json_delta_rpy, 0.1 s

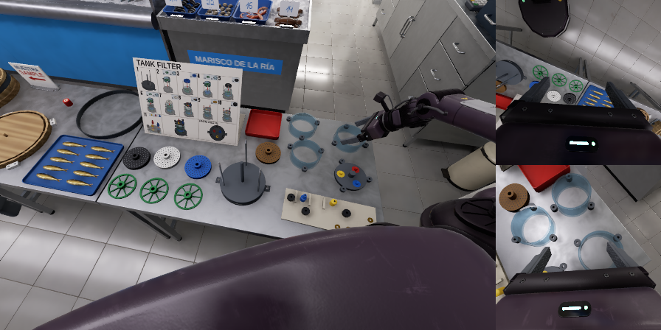R 496 -548 112, 48 31 -82, 53 -85 0, 110. L 350 376 387, 3 -3 -100, 14 99 -3, 110. Base. Head -17 58. Camera 119 -21 711, 50 -15 -85, -29 -96 0

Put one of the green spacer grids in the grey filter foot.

{"left": {"position": {"x": 3.4, "y": 1.5, "z": -4.9}, "rotation": {"roll": -0.5, "pitch": -1.0, "yaw": -3.2}}}
